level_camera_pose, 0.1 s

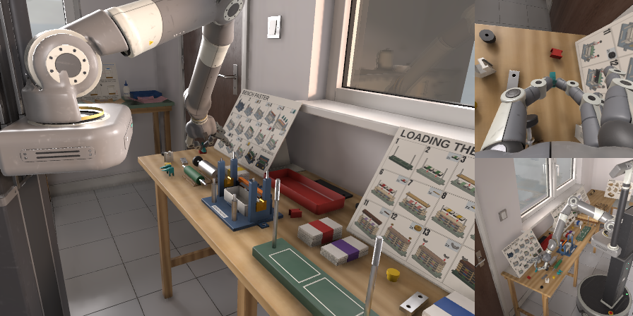R -133 395 1323, 0 76 65, 91 -27 32, 2, tips 0 -13 175, 30 100 175, 0 12 177, -30 95 176. Base. Camera 463, 0 32 95, 100 -2 0
R467599581500576565591473532002t500500500i500500500m500500500r500500500 B500500500

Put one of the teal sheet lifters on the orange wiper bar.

R465599582502577563583464542000t500517492m500474487
